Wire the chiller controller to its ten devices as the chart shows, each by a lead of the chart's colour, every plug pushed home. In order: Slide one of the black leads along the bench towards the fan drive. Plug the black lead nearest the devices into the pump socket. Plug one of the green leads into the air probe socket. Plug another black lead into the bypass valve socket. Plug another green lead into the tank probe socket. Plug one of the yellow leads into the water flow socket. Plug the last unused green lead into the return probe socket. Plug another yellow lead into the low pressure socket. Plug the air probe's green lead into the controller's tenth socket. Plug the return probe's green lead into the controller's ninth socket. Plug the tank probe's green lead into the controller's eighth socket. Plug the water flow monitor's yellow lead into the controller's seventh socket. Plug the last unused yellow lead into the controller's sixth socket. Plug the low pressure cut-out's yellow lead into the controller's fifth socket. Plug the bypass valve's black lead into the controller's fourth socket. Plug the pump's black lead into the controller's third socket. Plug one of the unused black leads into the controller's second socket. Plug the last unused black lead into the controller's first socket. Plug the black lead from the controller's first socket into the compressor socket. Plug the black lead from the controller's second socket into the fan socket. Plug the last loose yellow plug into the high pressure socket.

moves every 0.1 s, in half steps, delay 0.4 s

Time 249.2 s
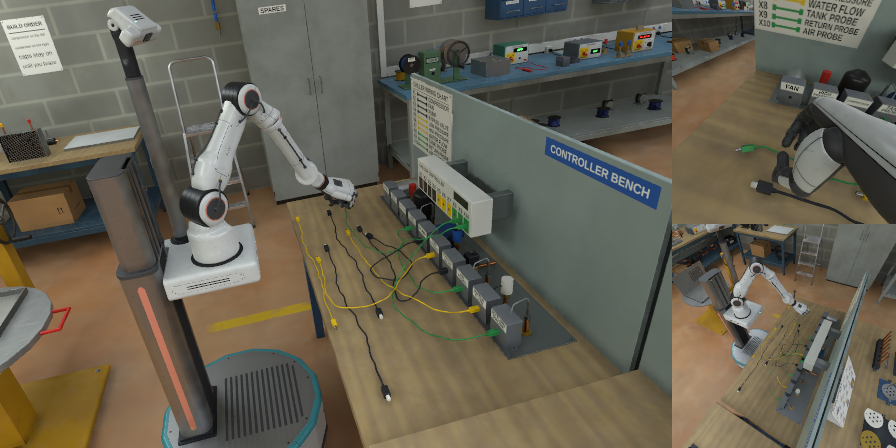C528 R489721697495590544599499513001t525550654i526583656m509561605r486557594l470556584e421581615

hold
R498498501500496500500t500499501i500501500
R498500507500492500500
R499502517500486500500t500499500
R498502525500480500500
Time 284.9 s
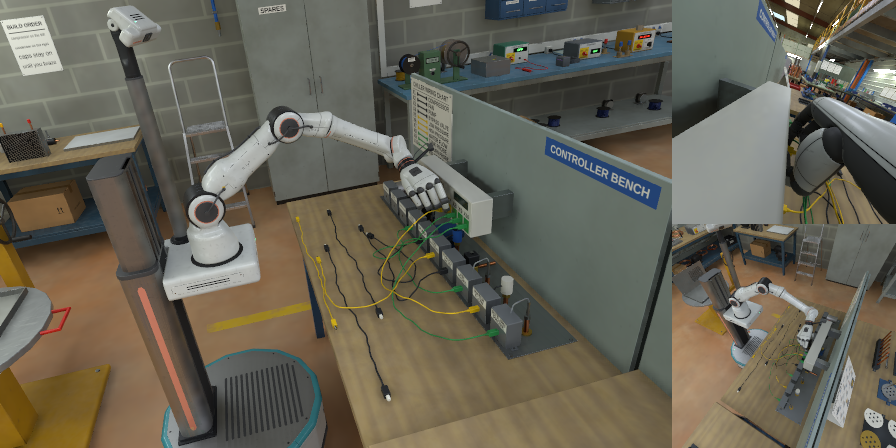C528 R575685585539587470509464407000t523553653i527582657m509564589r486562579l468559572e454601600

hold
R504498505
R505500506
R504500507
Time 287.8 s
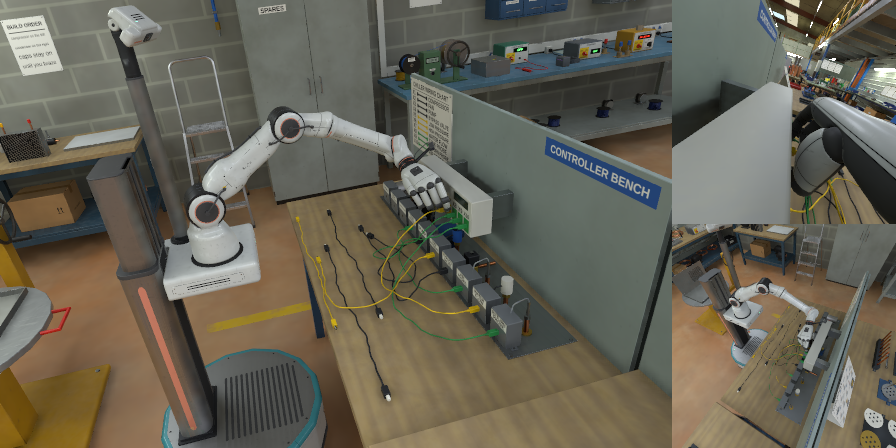C528 R576684586539587470509464407002t523552653i525586658m509564589r486562579l468559572e454601600

Rt501498501m500499508r500498504l501498504
R496498498497498497500t501498501m500501510r500497509l501497508
R495498497496496493500i500499500m500500509r500499505l500499505
R492500497495494488500m500499507l500500505
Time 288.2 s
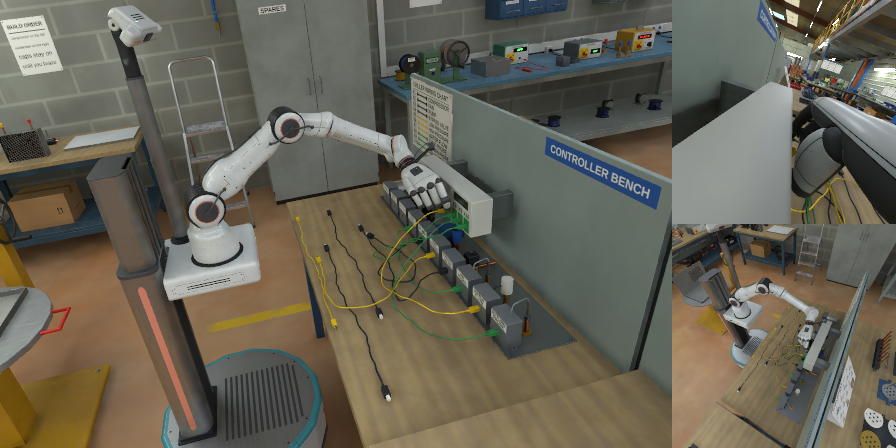C528 R576684586539587470509464407005t523550653i525588657m509563590r486561580l469559573e454601600

R490498495494494484500m500498505r500500503l501500502
R488500495494490478500m500500503l501500502
R483500493496484474500m500500502r500500503l501500502
R482502492499482472500r500500503l500500502
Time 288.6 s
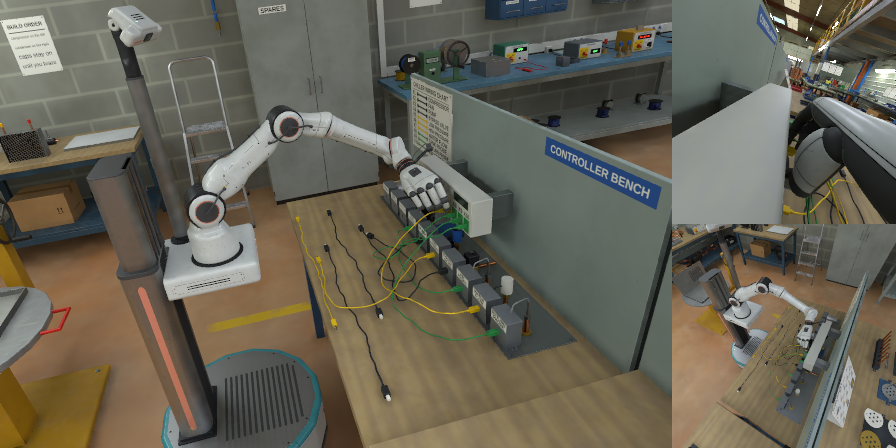C528 R575684586544584469510461408005t524548654i525587657m509562602r486558588l469556581e453599600

R484502490503480470500
R484502490507480475500r500499502l501499501
R484500490511480480500l501499501
R486500491514482483500r500499501
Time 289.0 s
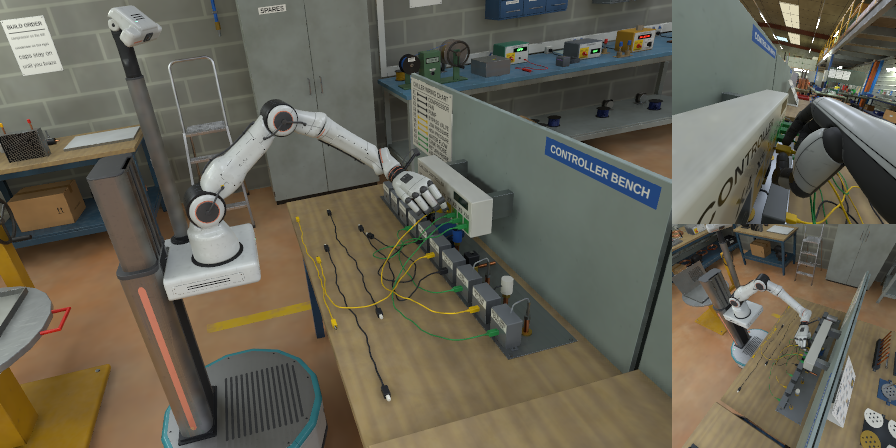C528 R574684585559575471511457411005t524548654i525587657m509562605r486558591l469556583e450595599

R489500491512486487500
R491500492508492491500
R493500495506494495500
hold
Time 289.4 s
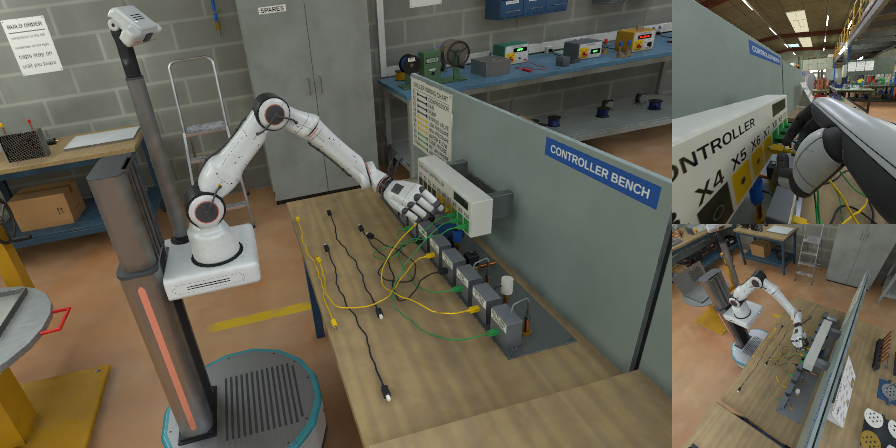C528 R572684584577563488518460410005t524548654i525586657m509562605r486557593l470555585e444587594

hold
R499496498
Rt500505500i500495500
hold
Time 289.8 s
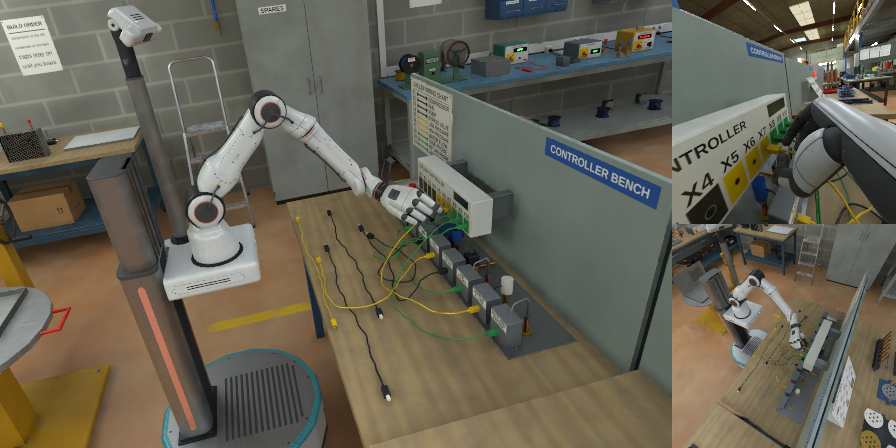C528 R571684584580560494521464409005t524548654i525586657m509562605r486557594l470555585e443585592

R499498498502500499500i500495500
Rt501498500i501494500
Ri501494500
Ri501494499
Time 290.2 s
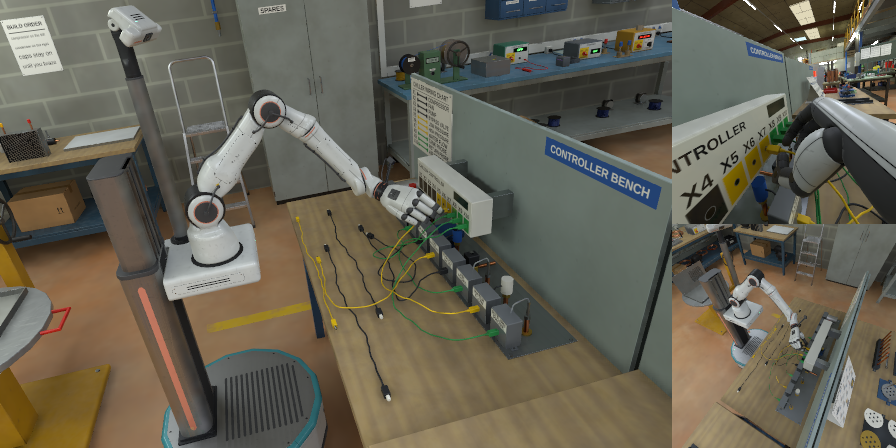C528 R571684583580560494521464409000t524551655i525583657m509562605r486557594l470555585e443585592

Rt500504499i500497498l500500499
Rt501510496i501494495m500500496r500500496l500501497
Rt501511496i501493495l501501496
Rt501511495i502491495m500500495r500500496l501501496
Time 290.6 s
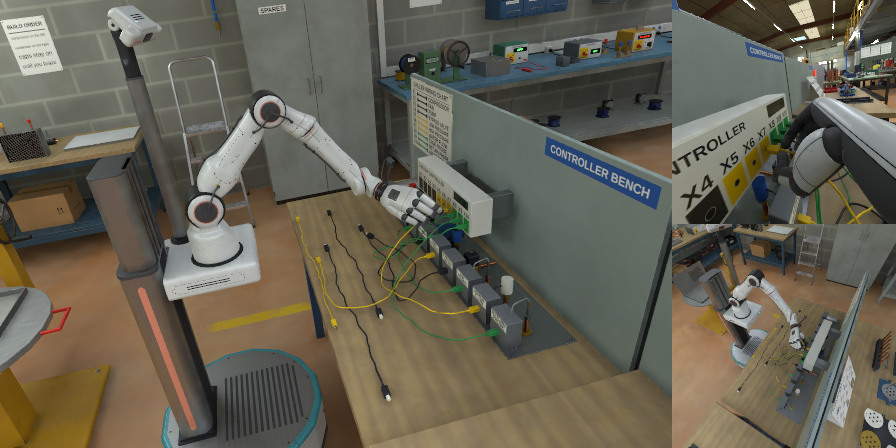C528 R571684583580560495521464409000t525549655i526578657m509562605r486557594l470555585e443585592

R500498500m500500495r500500496l501501496
R504496502r500500496
R508496503t501512495i502490494m500500496r499501496l500501497
R512494505t502514494i502488493m500500496r499501496l500501497
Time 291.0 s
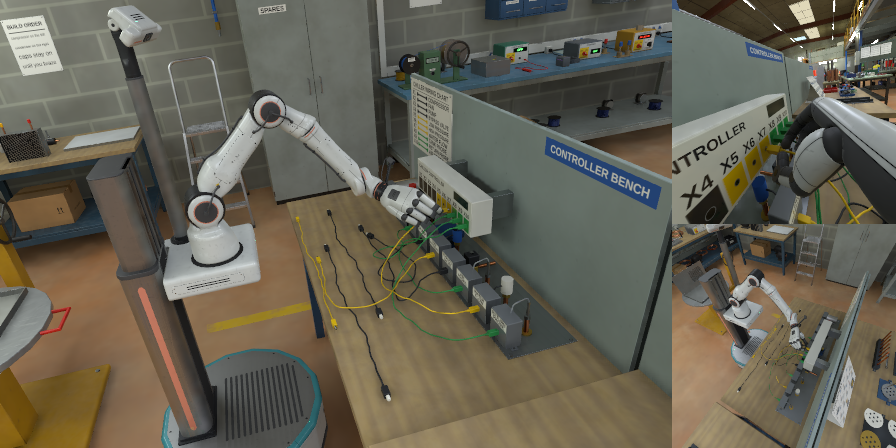C528 R571684584580560495521464409000t524550655i526578657m509562601r486557590l470556581e443585592

R514494507t503516493i503486492m500500496r500501496l500501497
R517494507t504518492i503484491m500500496r500501496l500501497
R519494507t504520490i503482489m500501496l500501497
R520496504t506522489i503480488r499502498
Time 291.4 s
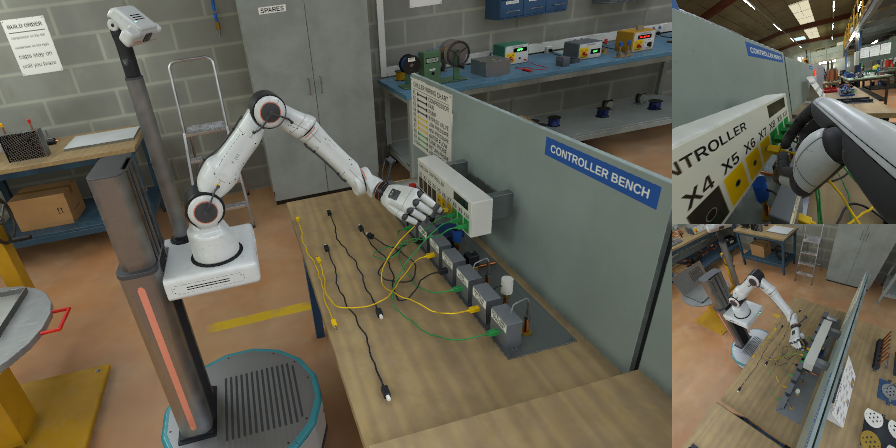C528 R572684584580560494520464409000t523550655i526578657m509562595r486558585l470558577e443586592

R514496504m500502498r499502498
Rt506522489
Rm500501499r500502499
hold
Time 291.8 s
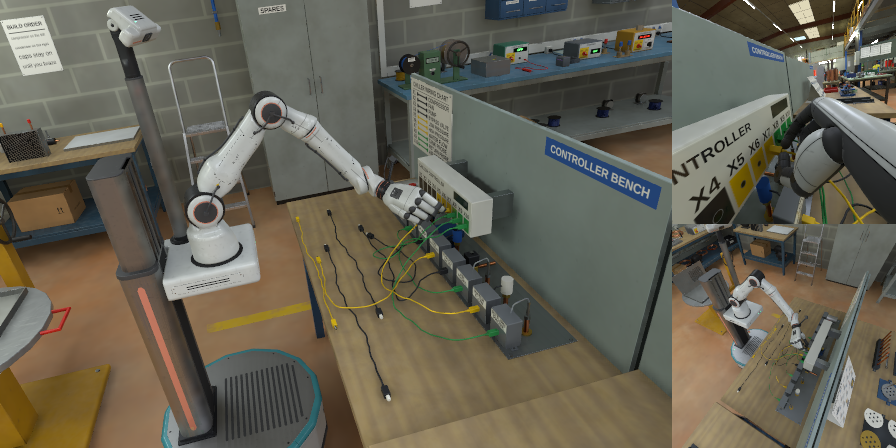C528 R573684584580560495521464409000t521551655i527579657m509563590r486559581l469559573e444587593

hold
R506498500
R500498497t505517492i503484491
R500498497t502506497i501494497
Rt500499500i500501500
Rt500498500
Rt500498500i500503500
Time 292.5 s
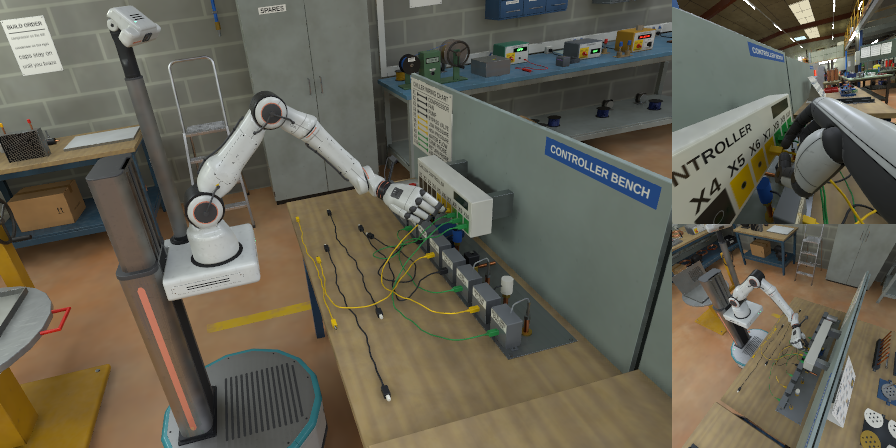C528 R574683584580560495521464409000t520550655i526579657m509564589r486561580l469559573e444586592

Rt500497500i499503500
Rt500497500
hold
R496496498t502500500i500502500m500499505r500499502l500499502
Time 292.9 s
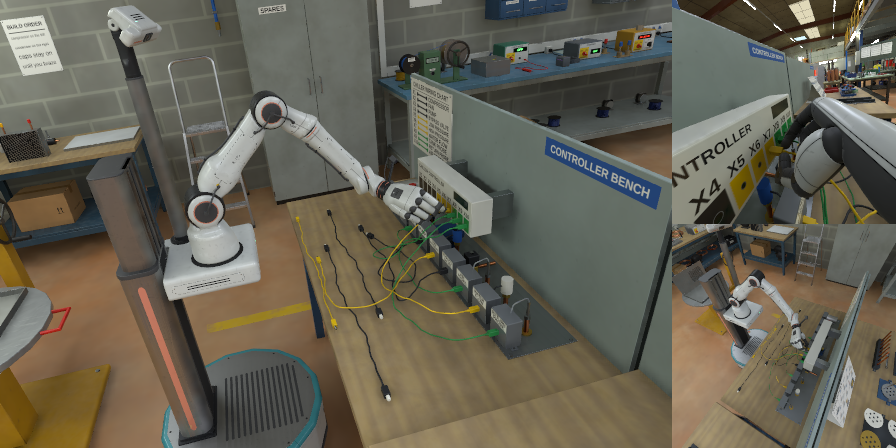C528 R574683584580559495521464409002t520549655i526580657m509564589r486561580l469559573e444586592

R493490501t503503500m500499508r500500505l500499505
R487482503t504503500i500501499m500499508r500498506l501496506
R480474504m499501506r500495507l501498507
R470468505498498501500m499502505r500496506l500500504
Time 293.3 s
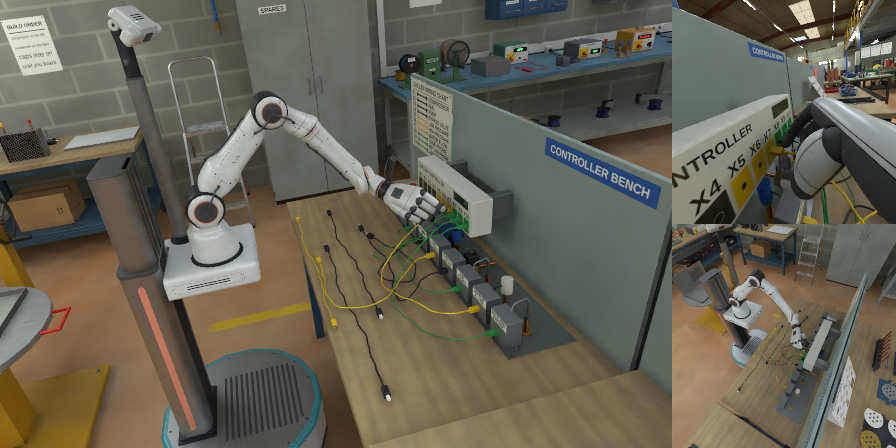C528 R574683584580560495521464409006t520546655i525583657m509564590r486561580l469559573e444586592

R456470504497494503500m500500503r500498505l500501504
R442470500497488503500m500500503
R424472498497482503500m500500503r500500503l501499503
R407470497498478504500m500500503r500501502
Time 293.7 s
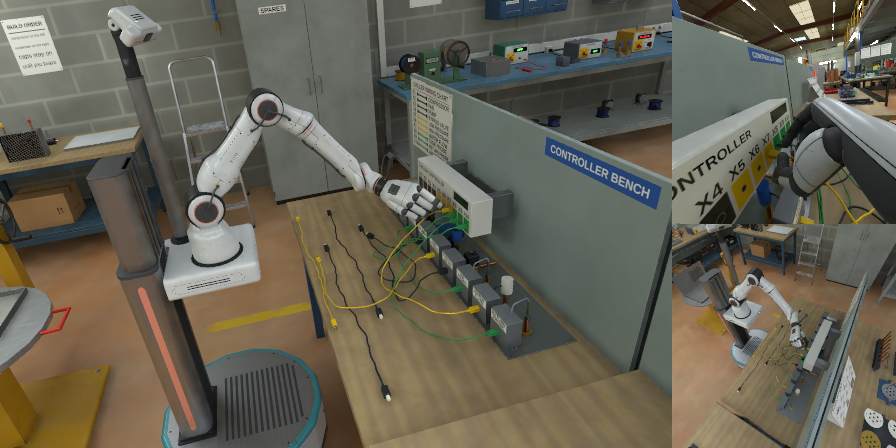C528 R570679585580560495521464409004t524549655i525584657m509564599r486556589l469556581e439582592

R399472500498478504500r500501502
R399474506498476504500m500499502
R402484519498472504500
R407492531498470504500m500499502
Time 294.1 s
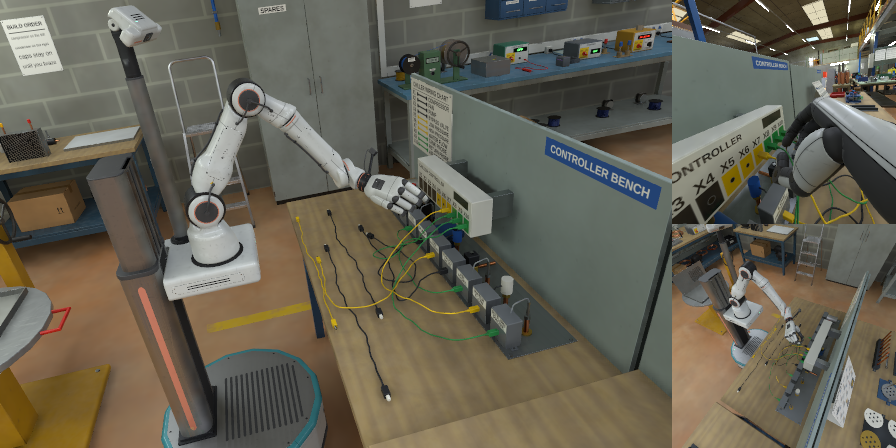C528 R554672586579561503533462414003t524549655i525584657m509563603r486556593l469556584e425571587

R413504547500468506500
R425514560500468506500
R450522576500466506500
R471524589499464508500
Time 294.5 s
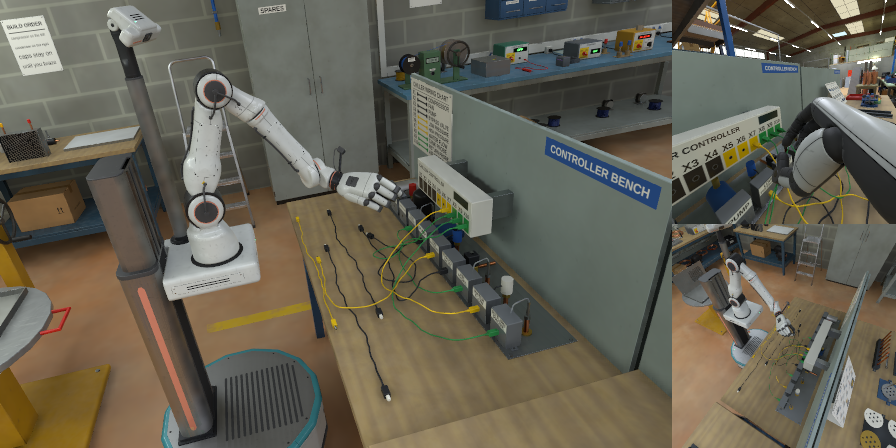C528 R533668591575563517550461423003t524549655i525584657m509562605r486557594l469556584e405563580

R478526593499464508500
R474522592499464508500
R467522593499464508500
R463520591499464508500
